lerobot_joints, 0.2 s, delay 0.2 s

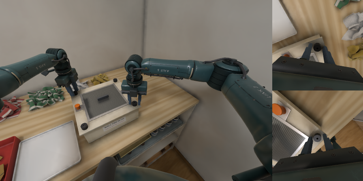R joints 85 28 -89 92 -94 89 -98, 484 -95 133, 0 0 -100, -31 -95 0, 35. L joints 89 18 -95 38 -87 86 95, 639 221 133, 0 1 -100, 97 -26 0, 36. Torso joints 416. Base. Camera 112 -18 533, 74 -17 -65, -22 -98 0
{"right_j1.pos": 85.3, "right_j2.pos": 27.8, "right_j3.pos": -89.0, "right_j4.pos": 91.6, "right_j5.pos": -94.4, "right_j6.pos": 88.8, "right_j7.pos": -97.9, "right_grip.pos": 32, "left_j1.pos": 88.7, "left_j2.pos": 17.7, "left_j3.pos": -94.9, "left_j4.pos": 38.1, "left_j5.pos": -87.2, "left_j6.pos": 85.8, "left_j7.pos": 95.3, "left_grip.pos": 33, "t1.pos": 416.0, "forward.pos": 0.0, "left.pos": 0.0, "turn_left.pos": 0.0}

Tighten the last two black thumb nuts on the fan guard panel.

{"right_j1.pos": 85.5, "right_j2.pos": 27.9, "right_j3.pos": -89.3, "right_j4.pos": 91.5, "right_j5.pos": -94.2, "right_j6.pos": 88.5, "right_j7.pos": -122.1, "right_grip.pos": 0, "left_j1.pos": 88.6, "left_j2.pos": 17.3, "left_j3.pos": -94.9, "left_j4.pos": 37.4, "left_j5.pos": -87.1, "left_j6.pos": 85.9, "left_j7.pos": 119.2, "left_grip.pos": 0, "t1.pos": 416.0, "forward.pos": 0.0, "left.pos": -0.2, "turn_left.pos": 0.0}
